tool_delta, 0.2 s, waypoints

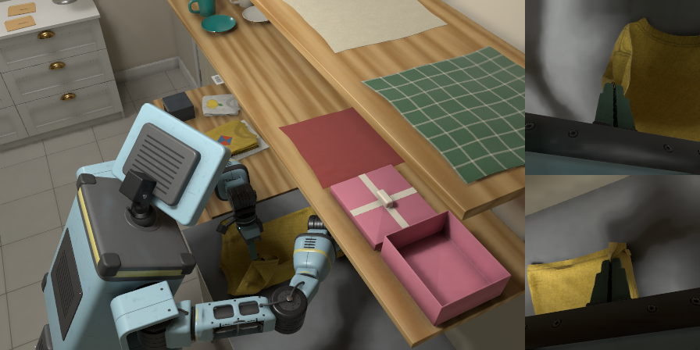R 220 1375 1047, 33 87 36, 44 20 -87, 2. L -59 1305 952, 14 93 -35, -33 38 86, 2. Base. Camera 1449, -2 71 71, 100 2 0

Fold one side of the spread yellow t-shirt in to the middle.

R498491503496500499498 L500521498499499506501 B500500500
